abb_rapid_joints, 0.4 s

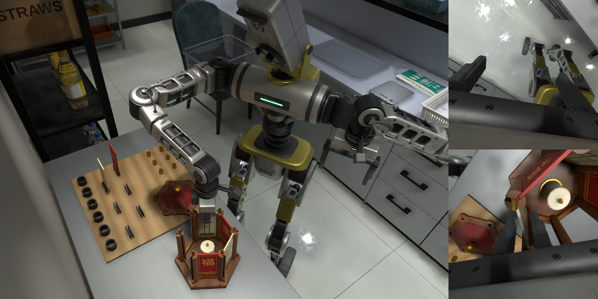R joints 93 23 -104 100 -89 77 -46, 418 -53 160, 0 0 -100, 84 54 0, 24. L joints 109 81 -70 143 125 -110 69, 220 271 354, 0 0 -100, 0 -100 0, 110. Torso joints 471. Base. Camera 925 259 1010, -65 -33 -69, -48 88 3
T_ROB_R: MoveAbsJ [93.0,22.9,-104.2,99.6,-89.5,76.7,-46.1], vmax, fine, tool0;
T_ROB_R: g_MoveTo 24.4;
T_ROB_L: MoveAbsJ [109.4,81.1,-69.6,142.9,125.0,-110.1,68.8], vmax, fine, tool0;
T_ROB_L: g_MoveTo 110.0;
Set_torso [471.4];
Set_base [0.0,0.0,0.0];

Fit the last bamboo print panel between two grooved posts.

T_ROB_R: MoveAbsJ [94.5,23.5,-103.1,100.4,-88.1,78.1,-46.1], vmax, fine, tool0;
T_ROB_L: MoveAbsJ [109.4,81.1,-69.5,142.9,125.1,-110.1,68.9], vmax, fine, tool0;
Set_base [-0.1,0.0,0.0];
